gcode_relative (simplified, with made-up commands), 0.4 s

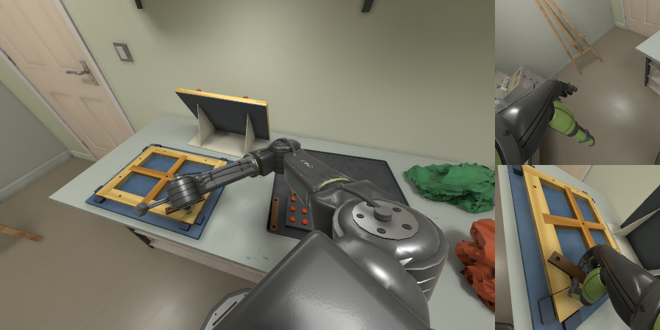R 466 -76 32, 0 0 -100, 99 -17 0, 11, tips 18 29 107, 18 64 107, 6 45 62, -10 43 55, -22 42 51. L 298 450 421, 0 0 -100, -82 -57 0, 96, tips 15 12 123, 21 -106 124, 4 -106 125, -13 -107 122, -28 -104 102. Base. Head -38 45. Camera 84 -49 549, 55 -44 -71, -62 -78 0

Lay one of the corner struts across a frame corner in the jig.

T1 G91 G1 X0.2 Y0.0 Z-1.6 A-0.2 B-0.2 C0.2 S10.4
T1 M100 (thumb) 0.1 -4.4 0.9
T1 M100 (index) -1.0 6.7 2.5
T2 G91 G1 X-0.3 Y0.1 Z0.1
